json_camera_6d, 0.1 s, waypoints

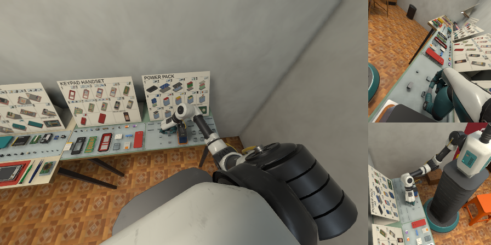R -97 69 777, 0 57 82, -100 6 -5, 4, tips 18 32 106, 18 60 107, 7 43 66, -9 40 59, -21 40 53. Base. Head -29 54. Camera 1506, 0 -57 -82
{"arm": {"position": [-0.097, 0.069, 0.777], "rotation": [0.080, 0.816, -0.572, -0.997, 0.064, -0.048], "gripper": 0.004, "thumb": [0.018, 0.032, 0.106], "index": [0.018, 0.060, 0.107], "middle": [0.007, 0.043, 0.066], "ring": [-0.009, 0.040, 0.059], "little": [-0.021, 0.040, 0.053]}, "base": [0.000, 0.000, 0.000], "head": [-0.500, 0.950]}

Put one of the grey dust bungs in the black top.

{"arm": {"position": [-0.093, 0.045, 0.742], "rotation": [0.080, 0.816, -0.573, -0.997, 0.064, -0.048], "gripper": 0.002, "thumb": [0.018, 0.035, 0.104], "index": [0.019, 0.056, 0.106], "middle": [0.007, 0.044, 0.065], "ring": [-0.010, 0.040, 0.059], "little": [-0.021, 0.040, 0.053]}, "base": [0.000, 0.000, 0.000], "head": [-0.498, 0.951]}
